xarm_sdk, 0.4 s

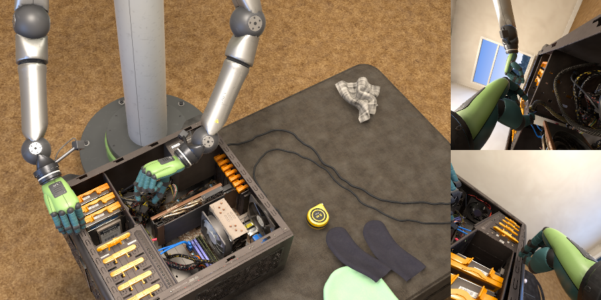R 704 -129 678, 37 24 -90, 78 44 44, 0, tips 11 46 120, 22 48 125, 3 54 126, -13 51 122, -27 53 110. L 608 39 658, 61 -30 -73, -10 89 -44, 19, tips 15 -23 124, 15 -70 126, 6 -44 74, -10 -40 66, -21 -39 59. Camera 1533 134 2211, -57 6 -82, 3 100 5
right.set_servo_cartesian([703.7, -128.7, 678.4, 153.6, -1.3, 120.2])
right.set_gripper_position(0)
right.move_thumb(11.0, 46.2, 120.4)
right.move_index(22.3, 48.5, 125.1)
right.move_middle(3.5, 54.0, 126.3)
right.move_ring(-12.5, 50.7, 121.5)
right.move_little(-27.2, 53.3, 109.5)
left.set_servo_cartesian([608.4, 38.8, 658.5, -148.9, 30.9, -156.3])
left.set_gripper_position(167)
left.move_thumb(14.7, -23.2, 124.2)
left.move_index(15.1, -70.4, 125.6)
left.move_middle(6.3, -43.8, 73.7)
left.move_ring(-9.7, -39.9, 65.9)
left.move_little(-21.5, -39.2, 59.4)

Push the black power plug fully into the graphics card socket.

right.set_servo_cartesian([703.7, -129.0, 678.3, 153.6, -1.3, 120.2])
right.move_thumb(11.1, 46.0, 120.8)
right.move_index(22.9, 47.4, 125.1)
right.move_middle(4.0, 51.4, 125.0)
right.move_little(-27.1, 53.4, 109.5)
left.set_servo_cartesian([598.8, 42.8, 671.7, -152.6, 33.1, -159.3])
left.set_gripper_position(168)
left.move_thumb(14.6, -23.4, 124.2)
left.move_index(15.0, -70.4, 125.6)
left.move_middle(6.3, -44.0, 73.1)
left.move_little(-21.3, -39.2, 58.9)
